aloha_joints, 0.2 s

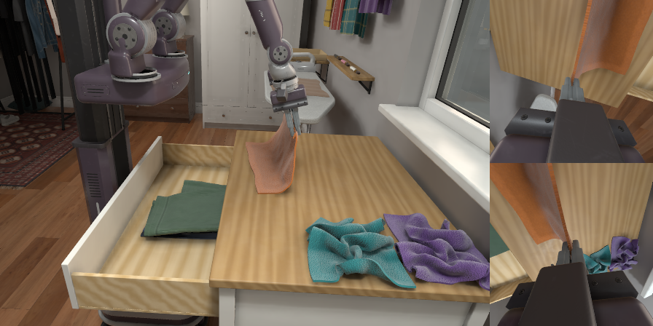R joints 0 33 21 101 -1 10 -88, 508 -187 347, 28 0 -96, 96 0 28, 7. L joints -5 26 35 91 1 13 -86, 504 152 343, 26 -3 -96, -96 0 -26, 3. Torso joints 827. Base. Camera 395 -1115 680, -3 90 -43, 100 5 3
[-0.081, 0.446, 0.616, 1.582, 0.015, 0.229, -1.504, 0.03, -0.006, 0.569, 0.365, 1.754, -0.023, 0.172, -1.542, 0.08, 0.827, 0.000, 0.000, 0.000]

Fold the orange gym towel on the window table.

[-0.079, 0.525, 0.613, 1.511, -0.006, 0.194, -1.487, 0.00, 0.000, 0.642, 0.366, 1.688, 0.034, 0.135, -1.601, 0.07, 0.827, 0.000, 0.000, 0.000]
